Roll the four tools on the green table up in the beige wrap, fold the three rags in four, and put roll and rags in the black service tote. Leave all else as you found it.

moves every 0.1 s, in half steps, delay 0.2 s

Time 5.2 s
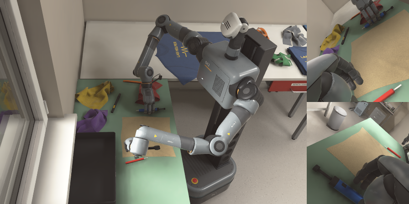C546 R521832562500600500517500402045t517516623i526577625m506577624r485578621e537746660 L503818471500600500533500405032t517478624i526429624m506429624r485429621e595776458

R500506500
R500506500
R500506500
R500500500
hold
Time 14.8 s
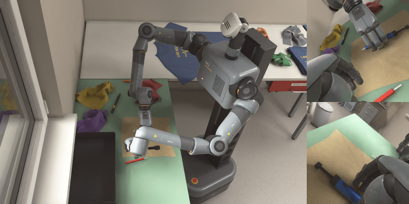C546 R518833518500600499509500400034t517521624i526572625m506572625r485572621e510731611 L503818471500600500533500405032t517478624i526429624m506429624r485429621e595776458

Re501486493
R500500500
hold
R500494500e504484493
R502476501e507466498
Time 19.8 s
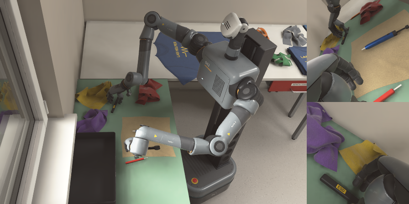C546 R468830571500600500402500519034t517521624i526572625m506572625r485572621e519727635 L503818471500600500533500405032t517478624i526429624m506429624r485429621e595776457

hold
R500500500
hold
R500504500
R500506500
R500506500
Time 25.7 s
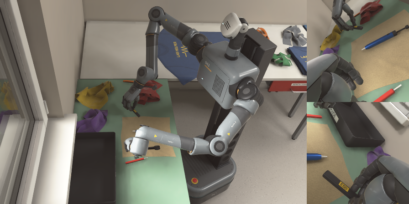C546 R495820550500600500427500431009t517532624i525558625m506558624r487556621e524724643 L503818471500600500533500405032t517478624i526429624m506429624r485429621e595776457

R529500474498468499500
R529500474500468500500
R530502476499468502500
R532506474498468499500
R534510474500468500500
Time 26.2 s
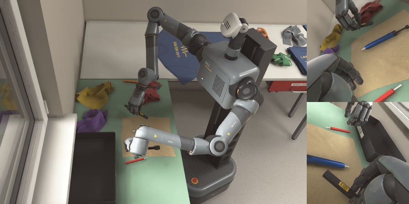C546 R503820543500600501452501412009t517532624i525558625m506558624r487556621e522723640 L503818471500600500533500405032t517478624i526429624m506429624r485429621e595776457

R532510474500468500500m500498500r500497499
R533512475500468500500e484488463
R534512474498466499500
R534512474498468499500
R529518477500472500500
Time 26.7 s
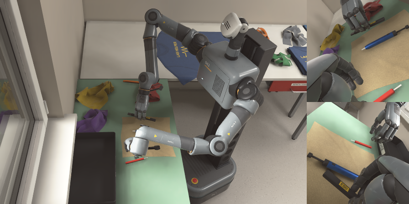C546 R512822536500600500480500402009t517533624i525558625m506559625r487555621e519722632 L503818471500600500533500405032t517478624i526429624m506429624r485429621e595776457

R525526479500478500500
R517528486500488500500
R508524494
R501514498
hold
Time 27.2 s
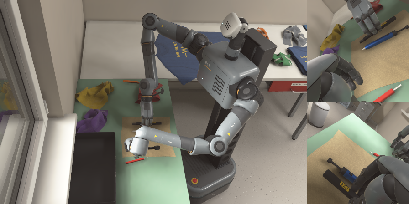C546 R519828530500600500503500400009t516533623i525558625m506559625r487554620e514723623 L503818471500600500533500405032t517478624i526429624m506429624r485429621e595776457

Rm500496498
hold
hold
R500502500500498500500
R500502500500494500500
R501502498500494500500
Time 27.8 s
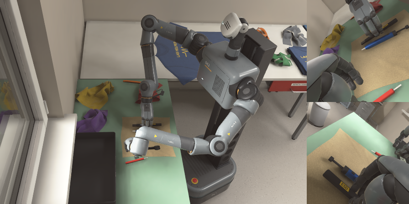C546 R519830529500600500503500400009t517533624i525558625m506559625r487554620e514726623 L503818471500600500533500405032t517478624i526429624m506429624r485429621e595776457

R500502497500494500500
R501502498500494500500
R501502498500494500500
R501502498498494499500
R500502500498494499500
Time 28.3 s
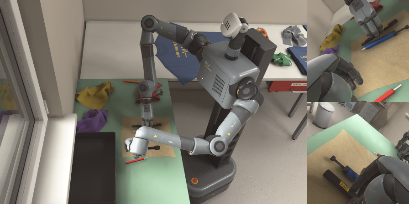C546 R519830529500600500509500400009t517533624i525558625m506559625r487554620e513725621 L503818471500600500533500405032t517478624i526429624m506429624r485429621e595776457

R500506500
R500510500
R500500500
Rt502514496r500501501
hold
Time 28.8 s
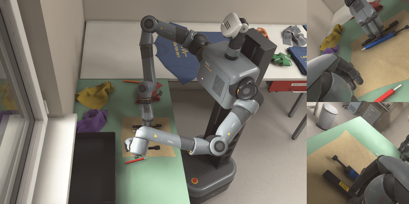C546 R520831529500600500513500401009t517533624i525559625m506558625r487553620e513725620 L503818471500600500533500405032t517478624i526429624m506429624r485429621e595776457

Rt502508498i500495499m500495498
Rr500499500
hold
hold
Rt501504499i500498499m500498499r500500499
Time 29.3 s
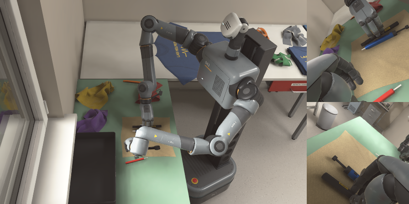C546 R520831529500600500512500401002t517538623i524556624m506558625r487554621e513724620 L503818471500600500533500405032t517478624i526429624m506429624r485429621e595776457

R500500500t500500499i500501500m500501500r500501500
Rt500499500r500502500
Rt500498500i500502500m500502500r500503501
Rt500498500i500503500m500503500r500503500
Rt500496500i500504500m500504500r500504500
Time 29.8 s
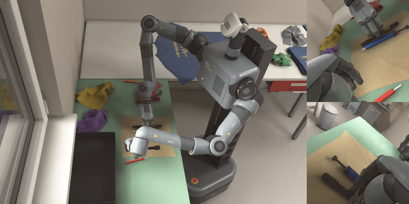C546 R520831529501600500512500401004t517537622i524556625m506559625r487554620e513724619 L503818471500600500533500405032t517478624i526429624m506429624r485429621e595776457

Rt500492500i501507500m500506500r499509500
Rt500493501m500504500
Rt500496501
hold
hold
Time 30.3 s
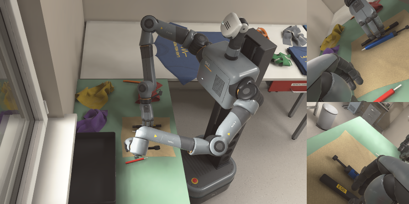C546 R520831529501600500512500401015t517531623i525562624m506564625r486561620e513724619 L503818471500600500533500405032t517478624i526429624m506429624r485429621e595776457

R500496500i500501500
R500478503t500499500i500502500m500502500r500502500
R498460509502500501500
R484454529502502501500
R470458546t500499500
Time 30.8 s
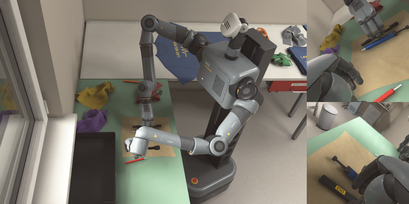C546 R520829529501600500512500401020t517528624i525565624m506565625r486565621e514722620 L503818471500600500533500405032t517478624i526429624m506429624r485429621e595776457

R474472541500502500500
R483486524500502500500
R484490513499504502500
R487492513500502500500e511482506
R493494518e512478502
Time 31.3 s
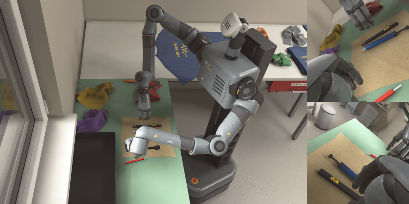C546 R514820537500600500511500401023t517527624i525566624m506567625r486567621e519710624 L503818471500600500533500405032t517478624i526429624m506429624r485429621e595776457

R496494520503500500500e512478502
R490494518e510482503
R489492517502502501500e511486509
R485488524e514506537
R473476543500502500500e526538586
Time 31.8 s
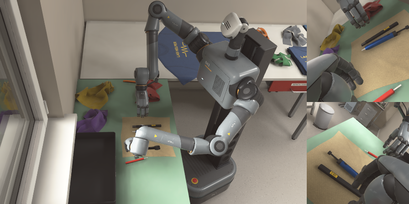C546 R511818542500600500509500400023t517527624i525566624m506567625r486567621e522706626 L503818471500600500533500405032t517478624i526429624m506429624r485429621e595776457

R467470563501504498500e541560614
R467476579500504500500e551554601
R470484584500504500500e555534578
R474490585500506500500
R477494585
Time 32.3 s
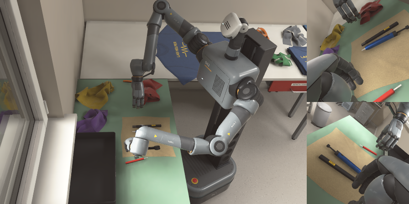C546 R505813553500600500506500400023t517527624i525566624m506567625r486567621e531715647 L503818471500600500533500406032t517478624i526429624m506429624r485429621e595776457

R478496583502504501500
R479498586502506501500
R477496588500506500500
R479494586501504498500
R479496586501504498500
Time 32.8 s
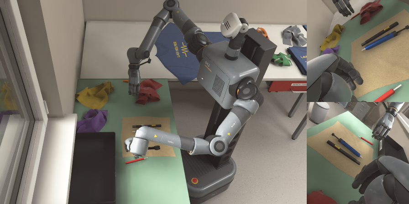C546 R498811579499600500501500400023t517527624i525566624m506567625r486567621e547720662 L503818471500600500533500405032t517478624i526429624m506429624r485429621e595776457

R479498586500504500500
R479496586502506501500
R483500587
R492512586501504498500
R499528580
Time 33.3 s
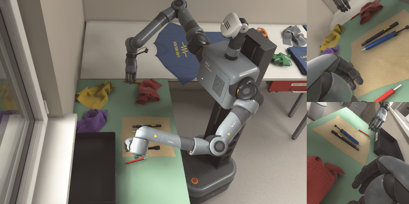C546 R492809602499600500496500400023t517527624i525566624m506567625r486567621e559723668 L503818471500600500533500405032t517478624i526429624m506429624r485429621e595776457

R501542568500502500500
R501546550
R498542524
R501532506
R501516498502502501500
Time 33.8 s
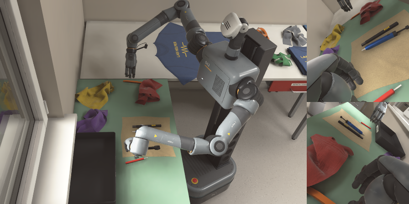C546 R492817622500600499494499400023t517527624i525566624m506567625r486567621e562724670 L503818471500600500533500405032t517478624i526429624m506429624r485429621e595776457

R501504498
hold
hold
R504506501t500496500i500504500m500504499r500504500
R509512502500498497500
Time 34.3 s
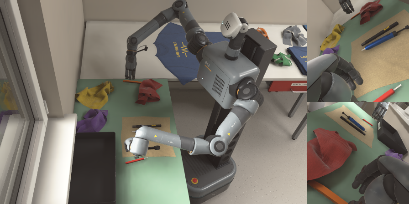C546 R492822623499600500494500400023t517527624i525566624m506567625r486567621e560724669 L503818471500600500533500405032t517478624i526429624m506429624r485429621e595776457

R513520503m500503500
R516524503e491492495
R516526503e487494494
R512528502500498500500
R506522502
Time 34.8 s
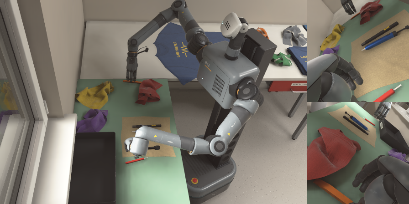C546 R494826623500600500494500400031t517523624i526570624m506571625r485571621e558723668 L503818471500600500533500405032t517478624i526429624m506429624r485429621e595776457

R503514500
R502508501
hold
hold
hold
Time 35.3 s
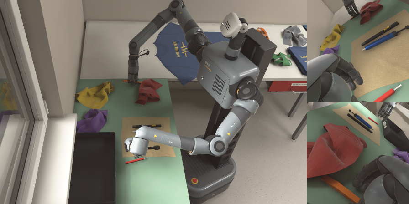C546 R496831624500600500495500400031t517523624i526570624m506571625r485571621e555723667 L503818471500600500533500405032t517478624i526429624m506429624r485429621e595776457

R498500499
R498502499
R500506500e491496495
R501506498e489494494
R501506498
R500506500
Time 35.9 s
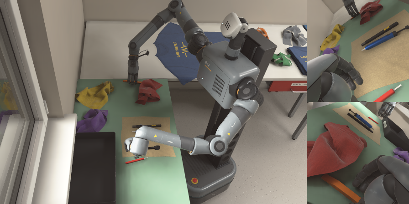C546 R496832624500600500495500400031t517523624i526570624m506571625r485571621e554723666 L503818471500600500533500405032t517478624i526429624m506429624r485429621e595776457

R502506501
R500508500
R500500500
hold
hold
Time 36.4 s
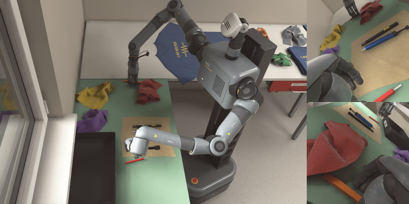C546 R496833623500600500495500400031t517523623i526570624m506571625r485571621e552722665 L503818471500600500533500405032t517478624i526429624m506429624r485429621e595776457

hold
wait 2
Rt500502500i500499500m500498500r500499500
Rt500506500i500496500m500495500r500496500
Rm500495500
Rt500505500i500496500m500495500r500496500
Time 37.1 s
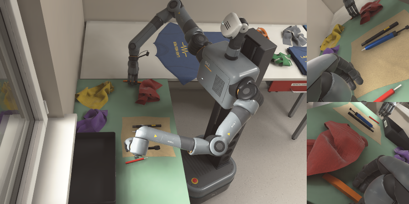C546 R496833624500600500495500400030t517524624i526570624m506570625r485570621e553722666 L503818471500600500533500405032t517478624i526429624m506429624r485429621e595776457

Rt500504500i500496500m500495500r500496500
Rt500504500i500496500m500495500r500496500
Rt500504500i500496500m500495500r500496500
Rt500505500i500496500m500495500r500496500
Rt500505500i500496500m500494500r500496500
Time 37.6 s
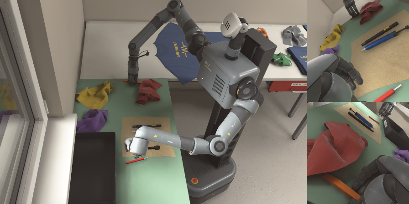C546 R496833624500600500495500400015t517531624i525563625m506562625r486564621e553722666 L503818471500600500533500405032t517478624i526429624m506429624r485429621e595776457

Rt500503500i500495500m500497500r500496500
Rt500500499i500495500m500500499r500496500
Rt500504499i500499500m500497499r501493500
R502500501t501509498i500498499m500496499
Rt501513497i500497498m500495499
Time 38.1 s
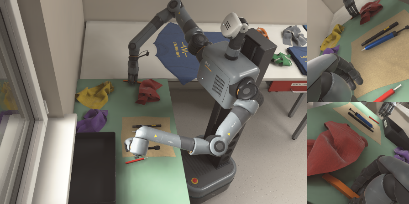C546 R496833623500600500495500400011t517532624i525559625m506559625r486558621e553722666 L503818471500600500533500405032t517478624i526429624m506429624r485429621e595776457

Rt501514496i500495498m500496498r500499499
Ri500494498r500498499
Rt501512496
Rr500499500
hold
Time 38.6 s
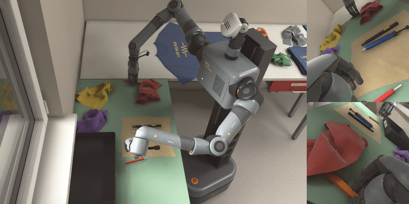C546 R496833624500600500495500400008t517534624i525560625m506558625r487554621e553722666 L503818471500600500533500405032t517478624i526429624m506429624r485429621e595776457

hold
hold
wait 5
R484490500500502500500
R470478499
R462462492
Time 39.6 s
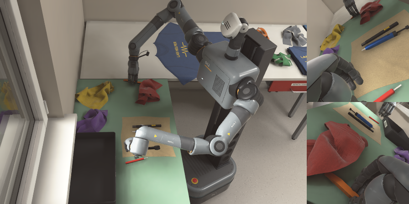C546 R496833624500600500495500400008t517534624i525560625m506558625r487555621e553722666 L503818471500600500533500405032t517478624i526429624m506429624r485429621e595776457

R461448484t500511497r500498499
R467444473502500501500
R476448463
R490464446500498500500
R502478432
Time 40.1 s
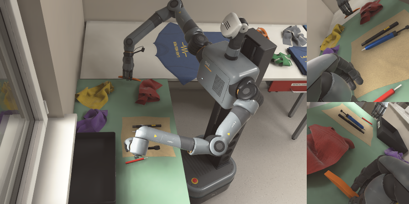C546 R487822620500600500494500400009t517534624i525560625m506558625r487554621e553721665 L503818471500600500533500405032t517478624i526429624m506429624r485429621e595776457

R507486425500496500500
R508488424
R508488424
R510488425499498502500
R515492425500496500500
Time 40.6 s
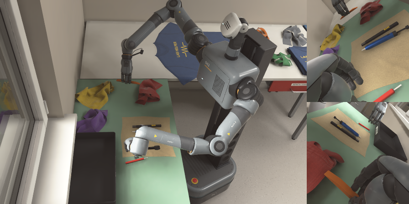C546 R486815602500600501497501400009t517534624i525560625m506558625r487554621e549721663 L503818471500600500533500405032t517478624i526429624m506429624r485429621e595776457

R520498426500496500500
R525502428500496500500
R527504429
R530504429497496500500
R530504429497496500500e466492469
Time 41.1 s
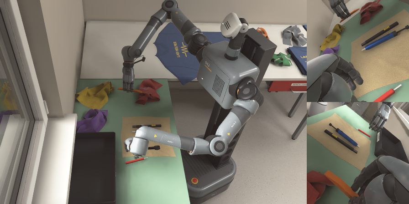C546 R491814582500600501500501400009t517534624i525560625m506558625r487554621e542720659 L503818471500600500533500405032t517478624i526429624m506429624r485429621e595776457

R529506430500496500500e462490464
R529504430500496500500
R531506430500496500500
R529506430
R529506430500496500500
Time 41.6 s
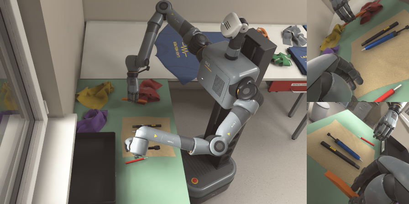C546 R498816562500600500503500400009t517534624i525560625m506558625r487554621e533719651 L503818471500600500533500405032t517478624i526429624m506429624r485429621e595776457

R529506430
R531508430494496501500
R535510435490496500500
R538514441486498499500
R541518443483498499500
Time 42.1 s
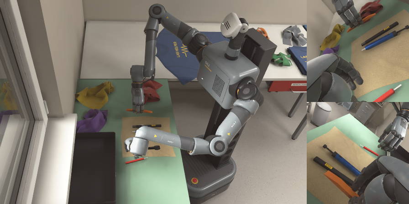C546 R506817543500600499507499400009t517534624i525560625m506558625r487554621e523719638 L503818471500600500533500405032t517478624i526429624m506429624r485429621e595776457

R542522446480496499500
R536524452478496498500
R521528471483498499500
R505528491489500501500
R498518499494502501500
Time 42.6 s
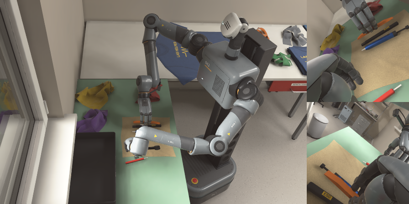C546 R517822528501599486510486401009t517534624i525560625m506558625r487554621e517733634 L503818471500600500533500405032t517478624i526429624m506429624r485429621e595776457

hold
hold
hold
R499500502498498499500
R500502500
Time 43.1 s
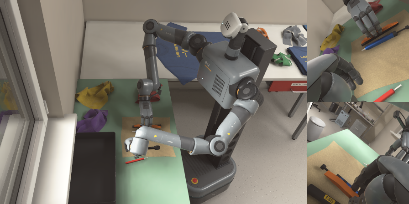C546 R518826525502598480510480403009t517534624i525560625m506558625r487554621e518741636 L503818471500600500533500405032t517478624i526429624m506429624r485429621e595776457

R500504500500496500500
R500506500500496500500
R498504499500496500500
R501504498500496500500
R501506498500496500500
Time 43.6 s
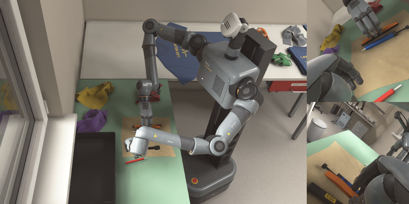C546 R518827525503598479512479403009t517534624i525560625m506558625r487554621e517739635 L503818471500600500533500405032t517478624i526429624m506429624r485429621e595776457

R501506498500496500500
R500508500
R500510500
R502508501
R500504500
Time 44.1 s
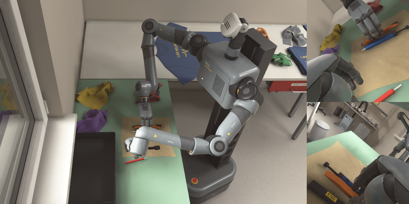C546 R518829525503598479516479404009t517534624i525560625m506558625r487554621e516738632 L503818471500600500533500405032t517478624i526429624m506429624r485429621e595776457

hold
hold
hold
hold
R502498501t500505499i500496499m500498500r500499500
Rt499500500i500499500m500499500r500499500
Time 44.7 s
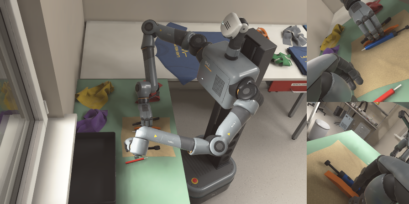C546 R518830525503598479516479403008t517534624i525560625m506558625r487554621e516739632 L503818471500600500533500405032t517478624i526429624m506429624r485429621e595776457

R500498500t500499500i500501500m500501500r500501500
Rt500499500i500502500m500502499r500502500
Rt500499500i500503500m500503500r500504500
Rt500498500i500503500m500503500r500504500
Rt500495500i501506500m500507500r499508500
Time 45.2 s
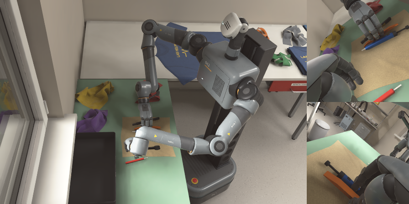C546 R518830525503598479516479404012t516532624i525561625m506559625r487555621e516739632 L503818471500600500533500405032t517478624i526429624m506429624r485429621e595776457

Ri500504500r499509500
hold
hold
Rr500502500
R500496500i500501500
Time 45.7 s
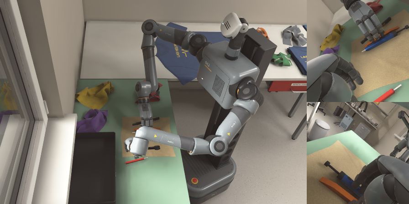C546 R518830525503598479516479403023t516527624i525566625m506567625r486566621e516739632 L503818471500600500533500405032t517478624i526429624m506429624r485429621e595776457

R499482502503500500500t500497500i500504500m500503500r500504500
R496466505506500499500
R483458517510500500500
R470462530512502502500
R464474535512504502500
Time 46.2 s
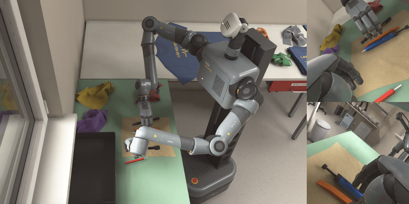C546 R518826525503598481516481403028t516525624i526569625m506569625r485569621e516733631 L503818471500600500533500405032t517478624i526429624m506429624r485429621e595776457

R468486533
R466490529507502501500e510450475
R468490526509502502500e507484504
R473496527509502502500e505508522
R473500530507504501500e504514524
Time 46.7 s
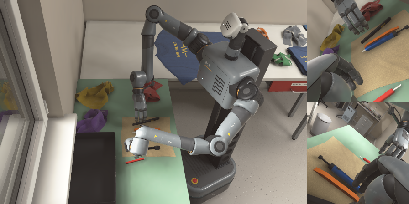C546 R508819535502599490514490401030t516524624i526570625m506570625r485570621e518711623 L503818471500600500533500405032t517478624i526429624m506429624r485429621e595776457

R472502528508504499500e503508515
R473502524508504499500e502502510
R474504523508504499500e500504503
R478504518507502501500e500502503
R488502511
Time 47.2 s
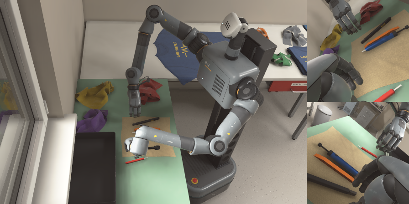C546 R501819542501600497511497401030t516524624i526570625m506570625r485570621e520712627 L503818471500600500533500405032t517478624i526429624m506429624r485429621e595776457

hold
hold
hold
hold
R507502504
R519506508
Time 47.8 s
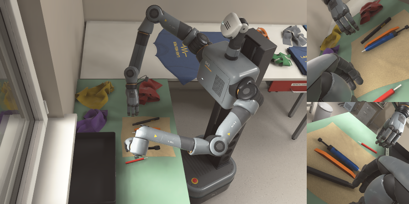C546 R498820544500600500510500400030t516524624i526570625m506570625r485570621e520713628 L503818471500600500533500405032t517478624i526429624m506429624r485429621e595776457

R531510513
R539514516500498500500
R542514519
R542516519502496501500
R540518514e505518522
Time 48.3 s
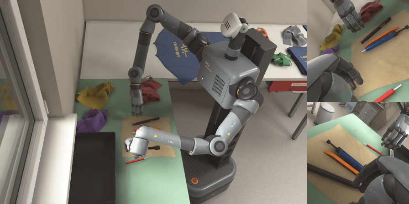C546 R505822547500600500511500401030t516524624i526570625m506570625r485570621e521714631 L503818471500600500533500405032t517478624i526429624m506429624r485429621e595776457

R538522510e502524520
R533526507
R529528503
R520524498
R508518494
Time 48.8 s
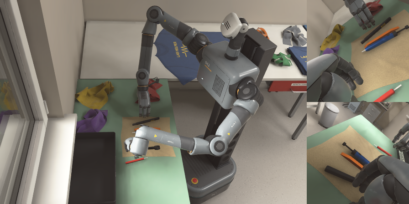C546 R515828550500600500512500401030t516524624i526570625m506570625r485570621e522718636 L503818471500600500533500405032t517478624i526429624m506429624r485429621e595776457

R501510496
hold
R500500500
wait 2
R501500496
R502500491
